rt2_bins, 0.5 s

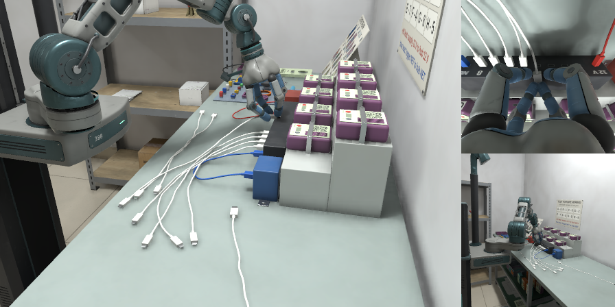R 561 253 895, 38 2 -93, 63 73 27, 19, tips 0 -29 158, 27 0 157, 0 10 158, -10 0 157. Base. Camera 743 -795 1276, -26 86 -44, 96 28 -1

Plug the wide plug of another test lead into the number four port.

0 126 128 126 130 85 128 248 128 128 128 129 128 128 128 128 128 128 128 128 128 128 128
